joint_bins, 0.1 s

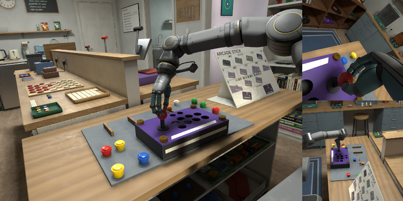R joints 20 45 52 70 4 78 -92, 488 181 131, 0 1 -100, -38 92 0, 23, tips 11 22 104, 20 56 105, 6 57 105. Torso joints 447. Base. Camera 1 498 358, 82 -47 -31, -51 -86 -6

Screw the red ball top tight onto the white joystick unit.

135 109 126 152 140 98 153 24 128 128 128 128 128 128 128 128 128 128 128 128 128
